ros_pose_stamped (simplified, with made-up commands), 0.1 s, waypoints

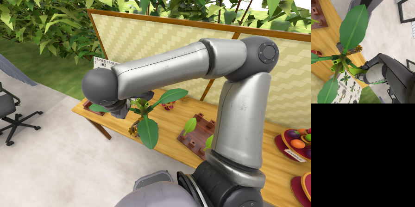R 384 6 432, 78 -32 -53, -37 44 -82, 1, tips 12 28 105, 18 41 105, 4 42 104, -10 42 102. Base. Camera 120 -22 743, 59 -18 -79, -29 -96 0
pose: {position: {x: 0.3842, y: 0.0061, z: 0.4322}, orientation: {x: -0.383, y: 0.786, z: -0.362, w: 0.322}}
gripper: {position: 0.0014}
thumb: {thumb_x: 0.0123, thumb_y: 0.0280, thumb_z: 0.1050}
index: {index_x: 0.0177, index_y: 0.0414, index_z: 0.1051}
middle: {middle_x: 0.0035, middle_y: 0.0425, middle_z: 0.1036}
ring: {ring_x: -0.0102, ring_y: 0.0417, ring_z: 0.1021}
base: {forward: 0.0000, left: 0.0000, turn_left: 0.000}

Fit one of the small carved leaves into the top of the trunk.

pose: {position: {x: 0.3836, y: 0.0051, z: 0.4315}, orientation: {x: -0.387, y: 0.788, z: -0.355, w: 0.321}}
gripper: {position: 0.0003}
thumb: {thumb_x: 0.0123, thumb_y: 0.0269, thumb_z: 0.1050}
index: {index_x: 0.0178, index_y: 0.0429, index_z: 0.1057}
middle: {middle_x: 0.0035, middle_y: 0.0432, middle_z: 0.1035}
ring: {ring_x: -0.0102, ring_y: 0.0422, ring_z: 0.1021}
base: {forward: -0.0003, left: -0.0008, turn_left: 0.000}
